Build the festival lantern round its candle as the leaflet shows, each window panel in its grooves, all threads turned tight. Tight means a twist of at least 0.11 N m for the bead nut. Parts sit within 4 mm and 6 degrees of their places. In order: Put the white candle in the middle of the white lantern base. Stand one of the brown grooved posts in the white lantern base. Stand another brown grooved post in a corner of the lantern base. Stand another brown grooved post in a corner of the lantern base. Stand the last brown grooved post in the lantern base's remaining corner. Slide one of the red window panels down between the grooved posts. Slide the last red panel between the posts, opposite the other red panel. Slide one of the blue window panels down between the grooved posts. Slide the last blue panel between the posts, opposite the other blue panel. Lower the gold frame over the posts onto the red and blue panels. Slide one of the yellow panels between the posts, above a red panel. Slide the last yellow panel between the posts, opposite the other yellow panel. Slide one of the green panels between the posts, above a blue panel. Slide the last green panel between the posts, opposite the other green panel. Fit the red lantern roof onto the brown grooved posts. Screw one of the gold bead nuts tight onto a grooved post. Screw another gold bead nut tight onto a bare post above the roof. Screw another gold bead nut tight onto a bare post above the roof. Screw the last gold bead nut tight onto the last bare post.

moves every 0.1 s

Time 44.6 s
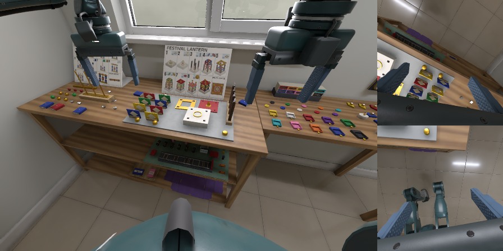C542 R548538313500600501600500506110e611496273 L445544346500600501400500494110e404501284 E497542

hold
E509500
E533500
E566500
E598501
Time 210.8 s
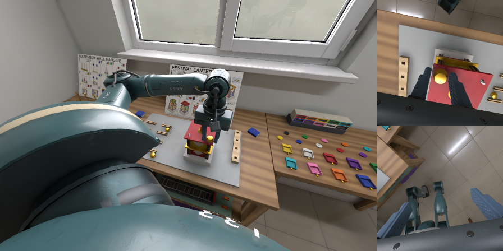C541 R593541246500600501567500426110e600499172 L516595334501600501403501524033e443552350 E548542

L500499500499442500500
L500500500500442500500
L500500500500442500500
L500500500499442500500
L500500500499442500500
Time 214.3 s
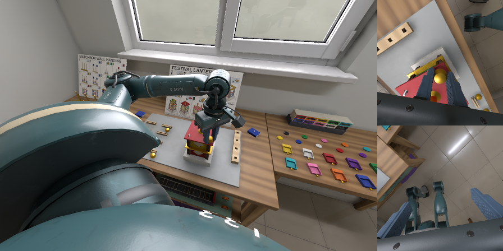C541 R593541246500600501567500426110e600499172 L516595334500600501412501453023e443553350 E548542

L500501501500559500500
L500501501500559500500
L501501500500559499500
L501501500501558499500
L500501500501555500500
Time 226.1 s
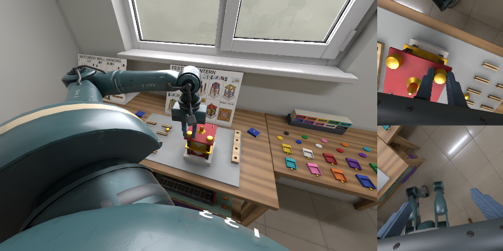C541 R593541246500600501567500426110e600499172 L497596341500600500404500528023e422546342 E548542

L501502500500535499500
L501502500500514499500
hold
hold
L500500500500500500500
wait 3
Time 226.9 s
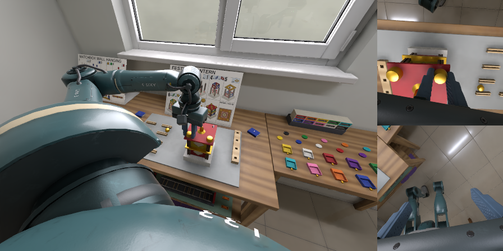C541 R593541246500600501567500426110e600499172 L497596340500600500412500547023e422545342 E548542

L500500500500500500510
hold
hold
hold
L500500500500499500500
L500501500500481499500
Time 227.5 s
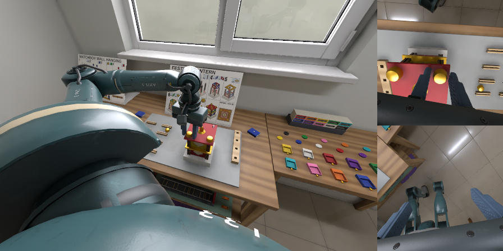C541 R593541246500600501567500426110e600499172 L497596340500600500411500546033e422546342 E548542

L500502500500457499500
L500501500500445500500
L501500500499442500500
L501500500499442500500
L500500500500443500500
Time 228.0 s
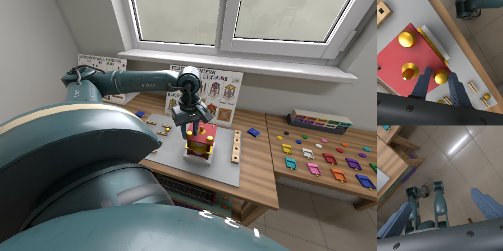C541 R593541246500600501567500426110e600499172 L497596340501600500411501454033e422546342 E548542

L500500500500442500500
L500500500500442500500
L500499500500442500500
L500499500500442500500
L500500500500442500500
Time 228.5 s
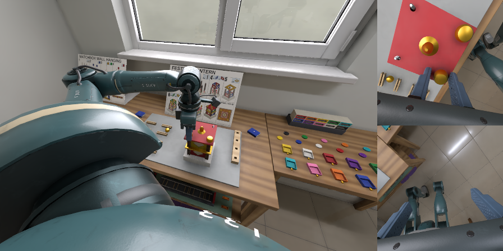C541 R593541246500600501567500426110e600499172 L497596340501600500501500400033e422546342 E548542

L500500500500443500500
L500499500500442500500
L500499500500442500500
L500500500500442499500e499497500
L500500500500442499500
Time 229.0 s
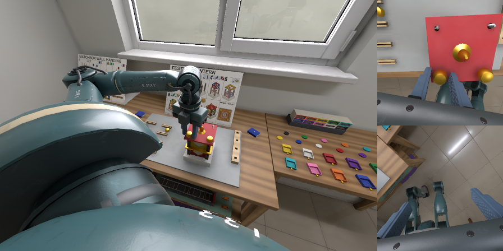C541 R593541246500600501567500426110e600499172 L497596340501600501590500456033e422546342 E548542

L500499500499443500500
L500500500499442500500
L500500500500442500500
L500500500500444500467
L500500500499462500500
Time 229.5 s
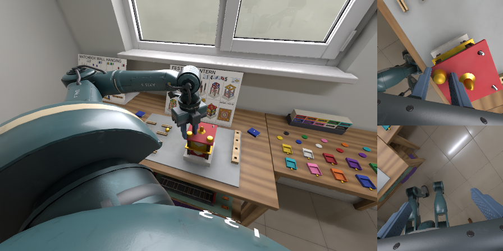C541 R593541246500600501567500426110e600499172 L497595340501600501581499559033e422546342 E548542

L500500500499485500500
L500500500500497500500
hold
hold
L500500500500502500500
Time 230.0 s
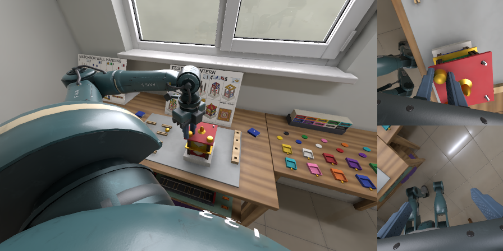C541 R593541246500600501567500426110e600499172 L497595340501600500572499569023e422546342 E548542

L500500500500520500500
L500500500500544500500
L500501500501556500500
L500501500501558500500
L500501500501560500500e499496501
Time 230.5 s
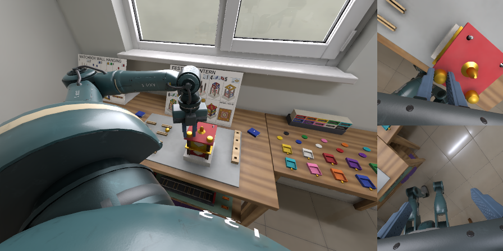C541 R593541246500600501567500426110e600499172 L497595340500600500600500499023e422546342 E548542

L500501501500559500500
L500501501500559499500
L500501500501559499500
L500501500501559499500
L501501500501559500500
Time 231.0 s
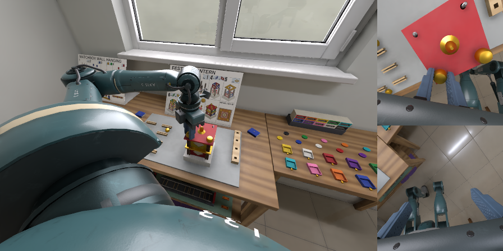C541 R593542246500600501567500426110e600499172 L497595340501600500542500409023e422546342 E548542

L501501501501559500500
L500501501500560500500
L500501501500559500500
L500501500501559499500
L500501500501559499500
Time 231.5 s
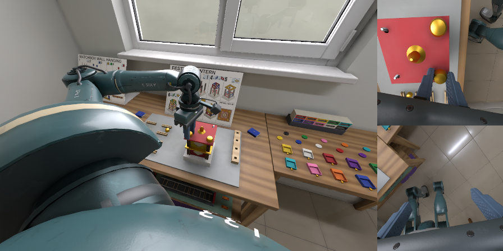C541 R593542246500600501567500426110e600499172 L497596340501600500437500423023e422546342 E548542

L500501501501559500500
L501501501501559500500
L501501501501559499500
L501501501501560499500
L501501500500558499500
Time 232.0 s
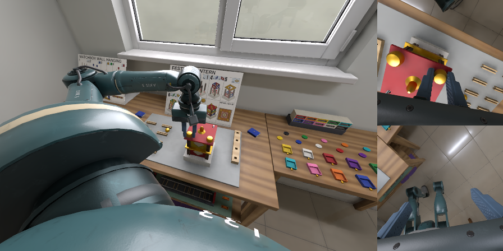C541 R593541246500600501567500426110e600499172 L497596341500600500403500524023e422546342 E548542

L501501500500539499500
L500501500500516499500
hold
hold
hold
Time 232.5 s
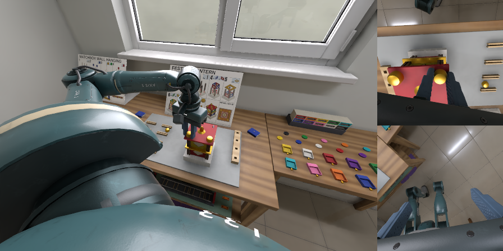C541 R593541246500600501567500426110e600499172 L497596340501600500417500556023e422546342 E548542

L501501500500499500510
hold
hold
hold
L500499500500497499500
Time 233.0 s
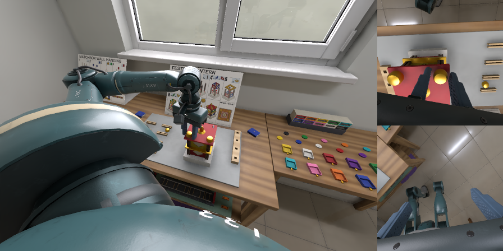C541 R593541246500600501567500426110e600499172 L497596340500600500417500556033e422547342 E548542

L500499500500478500500
L500500500500456500500e500497501
L500500500500444500500
L500500500500442500500
L500500500500442500500
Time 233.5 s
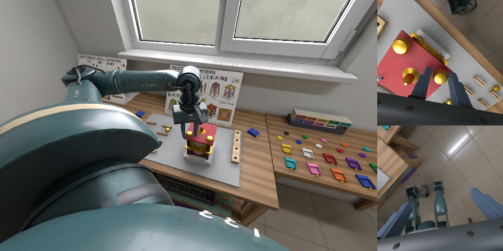C541 R593541246500600501567500426110e600499172 L497596340501600501402501482033e422546342 E548542

L500500500500442500500
L500500500499443500500
L500500500499442500500
L500500500500441500500
L500500500500442500500
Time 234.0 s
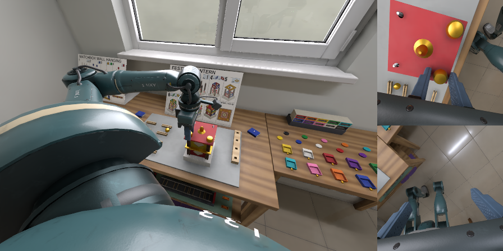C541 R593541246500600501567500426110e600499172 L497596340500600500483500401033e422546342 E548542

L500500500500443500500
L500500500500442500500
L500500500500442500500
L500500500500443500500e498496501
L500500500500443500500
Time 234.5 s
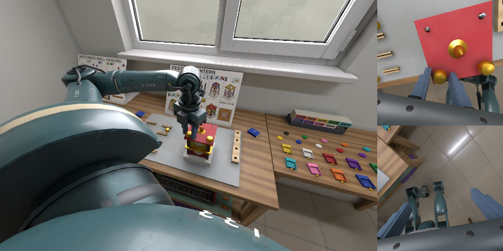C541 R593541246500600501567500426110e600499172 L497596341501600500580500439033e422546342 E548542

L500499500500442500500
L500500500499442500500
L500500500500442500500
L500500500500442500500
L500500500500445500467
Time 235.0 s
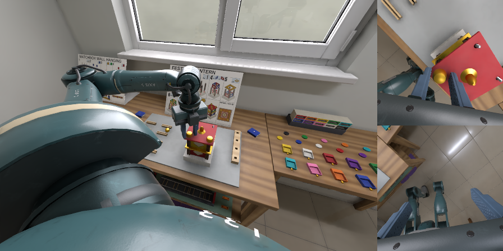C541 R593541246500600501567500426110e600499172 L497595340501600501590499543033e422546342 E548542

L500500500500464500500
hold
L500500500500498500500
L500500500500503500500
L500500500500523500500
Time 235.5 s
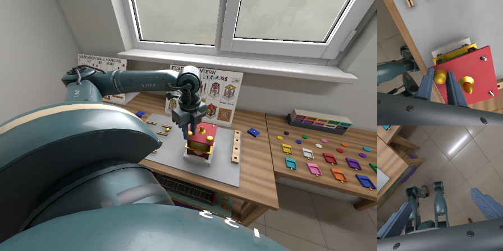C541 R593541246500600501567500426110e600499172 L497595340500600501582499557023e422546342 E548542

L500501500500546500500
L500501500500557500500
L500501500500558500500
L500501500501558500500
L500501500501560499500
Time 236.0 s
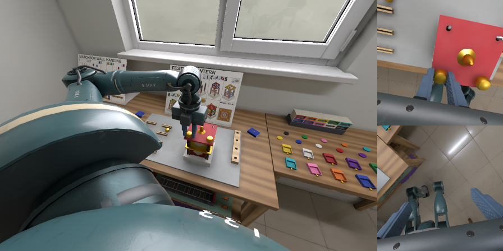C541 R593541246500600501567500426110e600499172 L497596340500600500589500455023e422546342 E548542

L500501501500559499500
L501501501500559500500
L501501500501559500500
L500501500501560500500e498496501
L500501500501560499500
